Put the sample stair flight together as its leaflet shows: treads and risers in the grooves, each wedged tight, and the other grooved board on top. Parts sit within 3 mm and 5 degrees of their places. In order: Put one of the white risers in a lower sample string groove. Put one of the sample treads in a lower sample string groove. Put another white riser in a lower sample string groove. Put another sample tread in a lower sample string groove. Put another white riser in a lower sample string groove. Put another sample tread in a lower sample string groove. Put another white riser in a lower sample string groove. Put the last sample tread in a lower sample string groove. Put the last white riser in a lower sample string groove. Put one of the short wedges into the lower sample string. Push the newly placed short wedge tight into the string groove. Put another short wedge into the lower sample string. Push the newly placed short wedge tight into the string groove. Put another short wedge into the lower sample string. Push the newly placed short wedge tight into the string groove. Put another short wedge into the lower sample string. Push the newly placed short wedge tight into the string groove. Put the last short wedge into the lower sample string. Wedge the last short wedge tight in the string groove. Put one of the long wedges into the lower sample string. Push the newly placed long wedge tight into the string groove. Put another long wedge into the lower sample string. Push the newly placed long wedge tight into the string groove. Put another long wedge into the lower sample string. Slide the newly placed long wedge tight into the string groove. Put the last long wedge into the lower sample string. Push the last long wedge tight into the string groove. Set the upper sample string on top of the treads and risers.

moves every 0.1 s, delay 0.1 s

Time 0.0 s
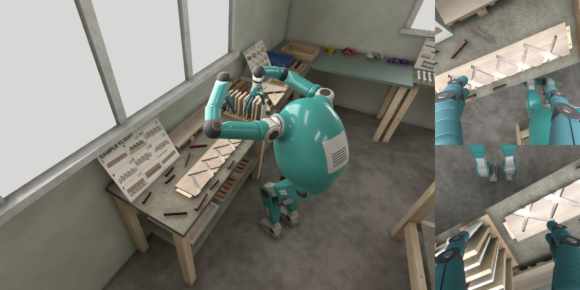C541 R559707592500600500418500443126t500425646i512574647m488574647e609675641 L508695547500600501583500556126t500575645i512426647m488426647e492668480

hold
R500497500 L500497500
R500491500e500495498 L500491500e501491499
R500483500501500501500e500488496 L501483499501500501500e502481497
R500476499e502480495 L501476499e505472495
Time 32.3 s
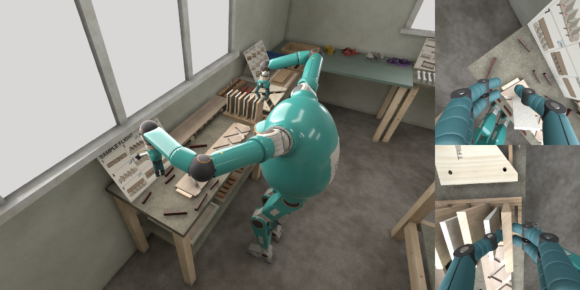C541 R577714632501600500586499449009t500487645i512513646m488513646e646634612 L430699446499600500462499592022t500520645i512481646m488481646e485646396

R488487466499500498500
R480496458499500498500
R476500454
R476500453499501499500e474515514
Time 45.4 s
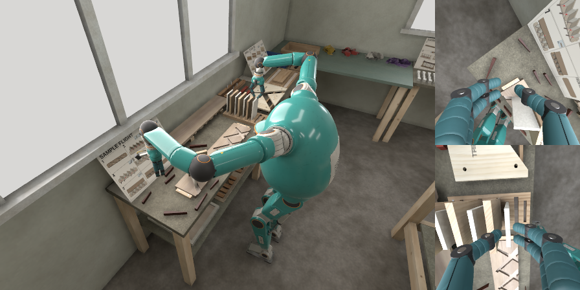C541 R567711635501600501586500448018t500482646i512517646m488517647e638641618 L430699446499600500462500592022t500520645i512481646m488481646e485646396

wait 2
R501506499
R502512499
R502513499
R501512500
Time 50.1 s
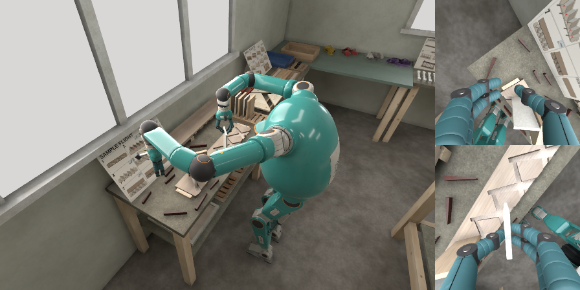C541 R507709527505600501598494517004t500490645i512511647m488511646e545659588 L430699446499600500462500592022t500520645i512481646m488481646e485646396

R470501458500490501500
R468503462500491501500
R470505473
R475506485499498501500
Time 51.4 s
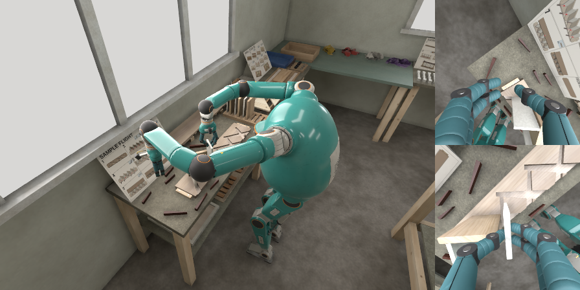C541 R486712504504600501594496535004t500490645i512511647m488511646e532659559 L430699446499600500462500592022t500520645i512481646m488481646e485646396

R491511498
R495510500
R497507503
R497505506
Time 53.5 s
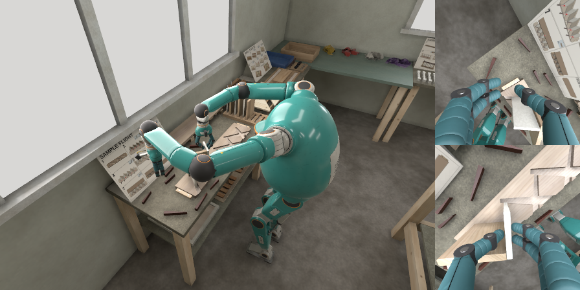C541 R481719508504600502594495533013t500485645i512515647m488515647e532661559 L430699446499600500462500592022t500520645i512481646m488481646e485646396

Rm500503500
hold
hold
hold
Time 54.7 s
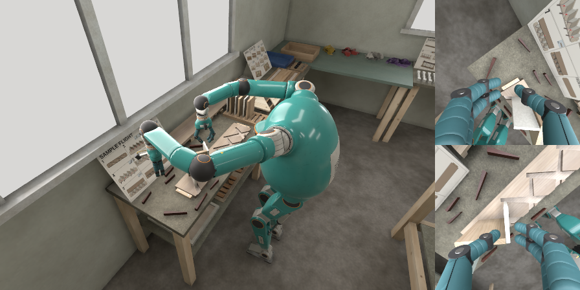C541 R481708508504600502594495533023t500479645i512520647m488520647e532655558 L430699446499600500462500592022t500520645i512481646m488481646e485646396

hold
hold
B501496500
B503489500
B504481500
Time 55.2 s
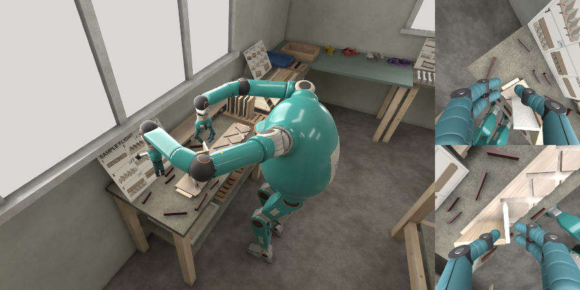C541 R481708509504600502594495533023t500479645i512520647m488520647e533655560 L430700447500600501462499592022t500520645i512481646m488481646e486646398

B505475500
B507471501
B507469501
B507470501
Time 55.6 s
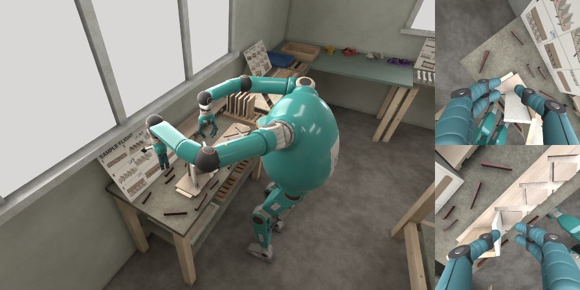C541 R485708520504600502594495533023t500479645i512520647m488520647e536655569 L434699458499600500462499592022t500520645i512481646m488481646e489646406

B506472500
B505476500
B504483500
B502490500
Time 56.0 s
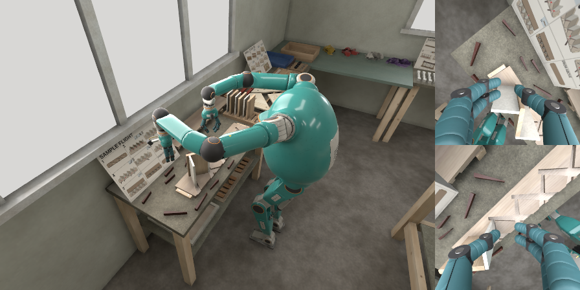C541 R489708532504600502594495534023t500479645i512520647m488520647e540655581 L438699470499600500462500592022t500520645i512481646m488481646e493646418

hold
hold
hold
hold
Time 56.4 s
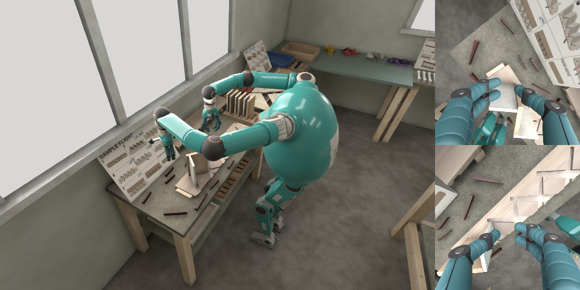C541 R489708532504600502594495534023t500479645i512520647m488520647e541655583 L439699471499600500462499592022t500520645i512481646m488481646e494646420

hold
hold
hold
R502501501500502500500
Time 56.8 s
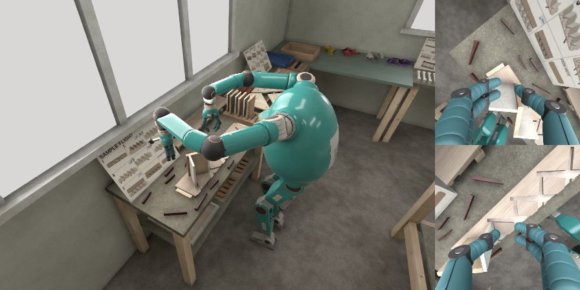C541 R489708533504600502594495534023t500479645i512520647m488520647e541655583 L439699471499600500462500592022t500520645i512481646m488481646e494646420

R505502504500504500500
R511502514500505500500
R517501523500506500500
R519500527500507500500
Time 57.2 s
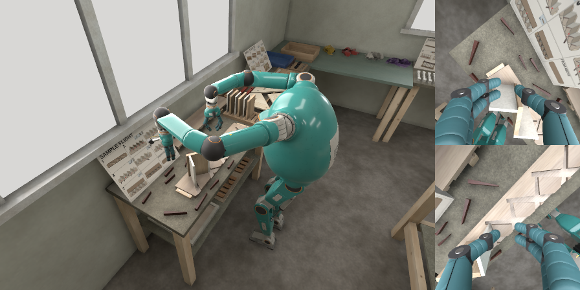C541 R494709538504600502596496526023t500479645i512520647m488520647e543657592 L439699471499600500462499592022t500520645i512481646m488481646e494646420

R519501527500507500500
R519501527500506500500
R519500527500506500500
R519500527500506500500
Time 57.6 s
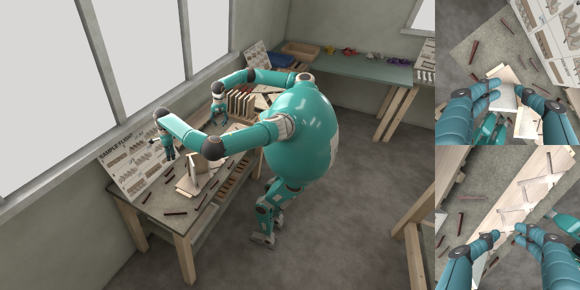C541 R502709549503600501598497518023t500479645i512520647m488520647e547658603 L439699471499600500462499592022t500520645i512481646m488481646e494646420

R518500527500506500500e517499528
R518500527500506500500
R519500527500506500500
R519501527500506499500
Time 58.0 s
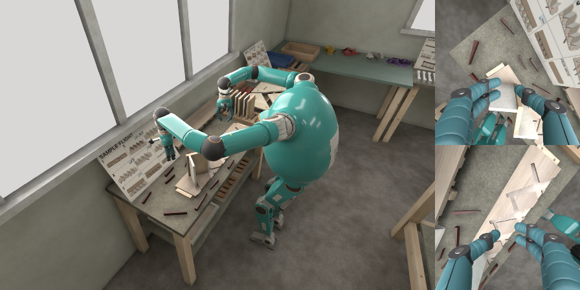C541 R511709563502600501600498507023t500479645i512520647m488520647e557659619 L439699471499600500462499592022t500520645i512481646m488481646e494646420

R518500527500506499500
R518500527500506500500
R519500528500506500500
R519501528500506500500
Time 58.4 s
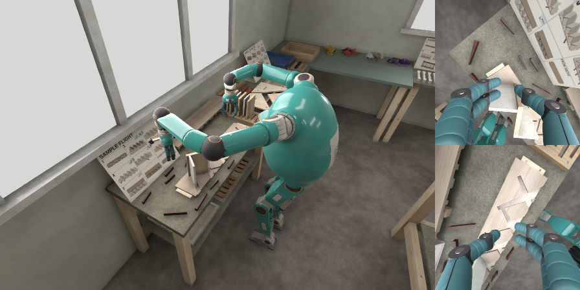C541 R519709575502600500600498498023t500479645i512520647m488520647e568660630 L439699471499600500462499592022t500520645i512481646m488481646e494646420

R518500527500506500500
R518500526500505500500
R518500527501505500500
R519500528500506500500
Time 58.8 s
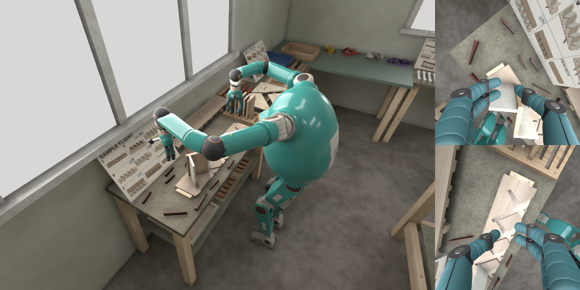C541 R528709587502600500599498489023t500479645i512520647m488520647e580659638 L439699471499600500462499592022t500520645i512481646m488481646e494646420

R519500527500506500500e530494515
R518501527500506500500e530493513
R518500527500506500500
R518500527500506500500
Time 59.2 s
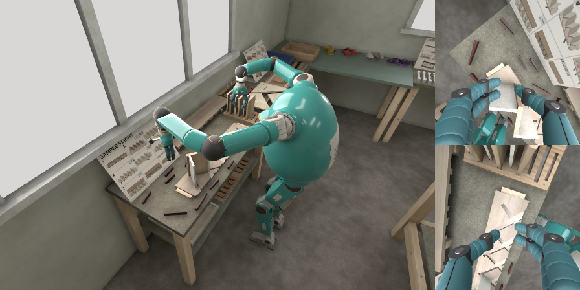C541 R536709599501600500598499480023t500479645i512520647m488520647e594657645 L439699471499600500462499592022t500520645i512481646m488481646e494645420

R518500527500506500500
R519500527500506500500
R519501527501506500500
R518500527501506500500
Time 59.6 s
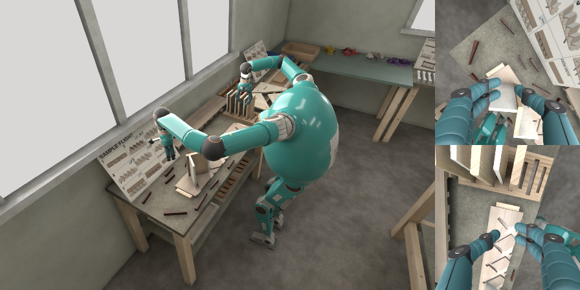C541 R543709610501600500596499472023t500479645i512520647m488520647e605656648 L439699471499600500462499592022t500520645i512481646m488481646e494645420

R517500528500506500500
R518501528500506500500
R518500527500506500500
R518500527500506500500
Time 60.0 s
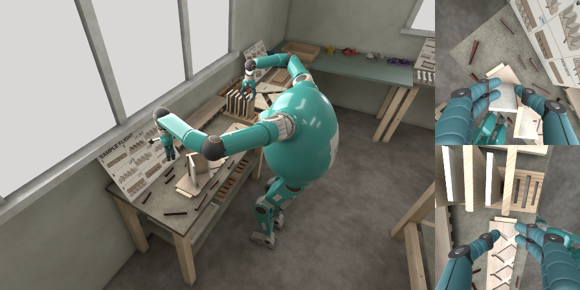C541 R552709623501600500592499462023t500479645i512520647m488520647e622652649 L439699471499600500462499592022t500520645i512481646m488481646e494645420

R518501528500506500500
R517501528501506500500
R516500528501506500500
R514501527500505500500
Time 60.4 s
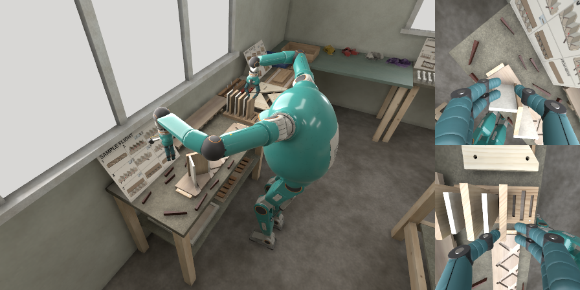C541 R560710636501600500588500453023t500479645i512520647m488520647e633648647 L439699471499600500462499592022t500520645i512481646m488481646e494645420

R510502524500505500500
R503504515
R497505506500502500500
hold
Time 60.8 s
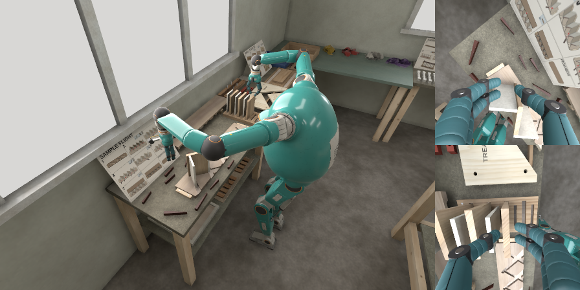C541 R562711643501600500586500449023t500479645i512520647m488520647e637647647 L439699471499600500462499592022t500520645i512481646m488481646e494645420

hold
hold
hold
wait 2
R501506499
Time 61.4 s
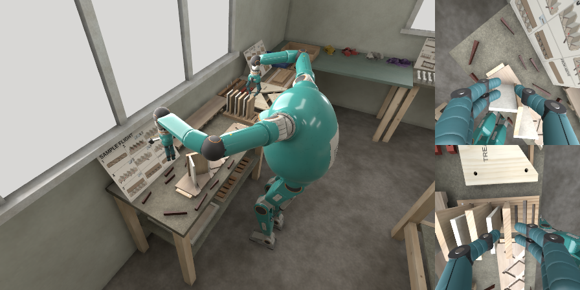C541 R562711643501600500586500449023t500479645i512520647m488520647e636647647 L439699471499600500462500592022t500520645i512481646m488481646e494645420

R502512498501499500500e501500500
R501513499e498499500
R500511500e499501500
R500510500e500505501
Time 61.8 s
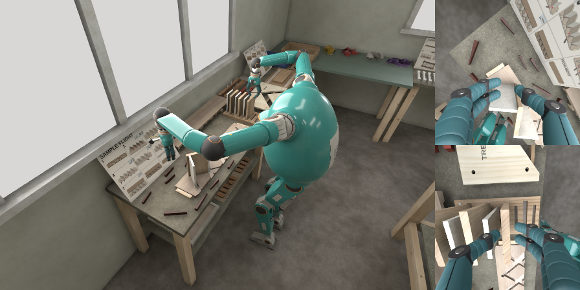C541 R562715642501600501586500449023t500479645i512520647m488520647e636647647 L439700471500600500462500592022t500520645i512481646m488481646e494646421

R501509500e499505501
R500506500e499501500
R499498501e500497499
Re500501500
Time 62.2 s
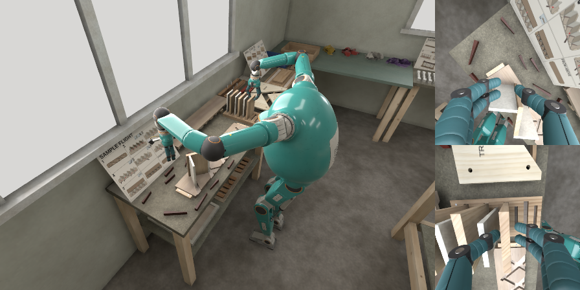C541 R562719642501600501586500449023t500479645i512520647m488520647e636648647 L439699471499600500462499592022t500520645i512481646m488481646e494645420

hold
hold
hold
hold
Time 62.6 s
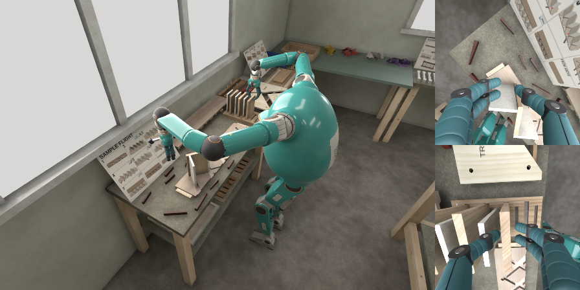C541 R562719642501600501586500449023t500479645i512520647m488520647e636649647 L439699471499600500462499592022t500520645i512481646m488481646e494645420

R499500500t500505500i500494500m500495500
R497500501
Rt500505500m500495500
Rt500505500i500494500m500494500
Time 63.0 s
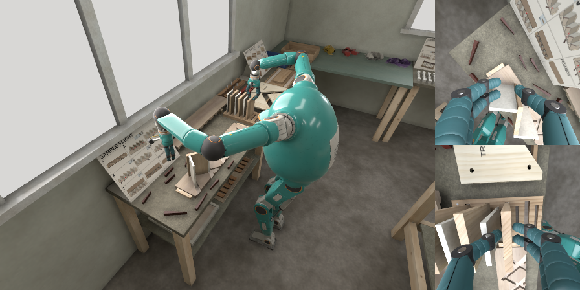C541 R562719642501600501586500449015t500483645i512515647m488516647e635649647 L439699471499600500462500592022t500520645i512481646m488481646e494646420

Rt500505500i500494500m500494500
Rt500500499i500499500m500497500
Rt500509496i500492497m500493497
Rt500519490i500486493m500486493
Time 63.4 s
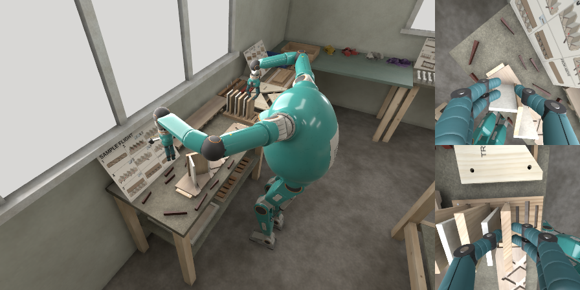C541 R562719642501600501586500449012t500484646i512513648m488513648e635649647 L439699471499600500462499592022t500520645i512481646m488481646e494646420

R500499500t500526486i500480490m500481490
R502490498t500525487i500481491m500482491
R503481494500500499500
R500478487499500498500
